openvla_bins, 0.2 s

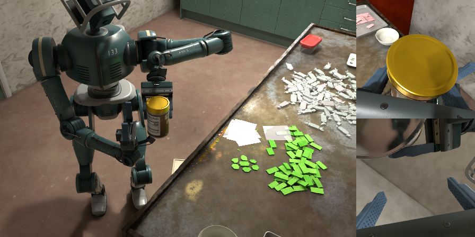R -181 -12 1207, 2 -78 -63, -2 -63 78, 110. L -70 -11 1201, 6 95 -30, -100 4 -9, 76. Camera 1060, 2 -78 -63

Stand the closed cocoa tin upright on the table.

128 128 128 128 128 128 255 155 150 139 129 117 120 154
